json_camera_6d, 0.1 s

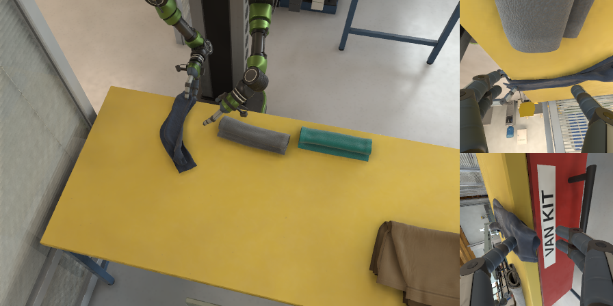R -175 -241 1891, -19 98 6, 15 -3 99, 58, tips 0 -38 146, 12 36 147, -12 37 147. L -65 -163 1737, -58 23 78, -43 73 -53, 106, tips 0 62 146, 12 -60 147, -12 -60 146. Base. Camera 2328, -3 -47 -88
{"right": {"position": [-0.175, -0.241, 1.891], "rotation": [-0.971, -0.194, 0.138, 0.146, -0.028, 0.989], "gripper": 0.058, "thumb": [0.000, -0.038, 0.146], "index": [0.012, 0.036, 0.147], "middle": [-0.012, 0.037, 0.147]}, "left": {"position": [-0.065, -0.163, 1.737], "rotation": [0.697, 0.642, 0.320, -0.428, 0.730, -0.532], "gripper": 0.106, "thumb": [0.000, 0.062, 0.146], "index": [0.012, -0.060, 0.147], "middle": [-0.012, -0.060, 0.146]}, "base": [0.000, 0.000, 0.000]}

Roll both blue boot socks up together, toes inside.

{"right": {"position": [-0.176, -0.241, 1.887], "rotation": [-0.972, -0.193, 0.137, 0.146, -0.029, 0.989], "gripper": 0.049, "thumb": [0.000, -0.033, 0.146], "index": [0.012, 0.031, 0.147], "middle": [-0.012, 0.032, 0.147]}, "left": {"position": [-0.065, -0.163, 1.737], "rotation": [0.697, 0.641, 0.320, -0.428, 0.731, -0.532], "gripper": 0.106, "thumb": [0.000, 0.062, 0.145], "index": [0.012, -0.061, 0.146], "middle": [-0.012, -0.061, 0.146]}, "base": [0.000, 0.000, 0.000]}
